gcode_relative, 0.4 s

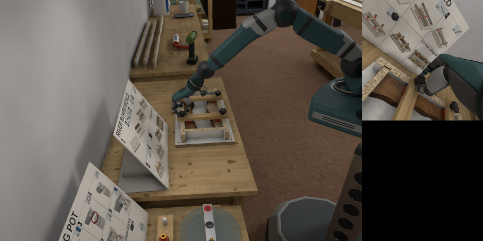R 613 399 62, 4 -4 -100, 77 63 0, 11, tips 10 28 124, 15 65 125, 7 44 67. Base. Camera -181 1160 732, 61 -58 -54, -72 -69 -7

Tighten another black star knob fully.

G91 G1 X0.1 Y-1.0 Z0.4 A7.3 B6.0 C-12.6 S0.0
M100 (thumb) 1.5 -0.6 -0.7
M100 (index) 1.0 -1.9 -1.0
M100 (middle) 0.0 1.0 -2.6
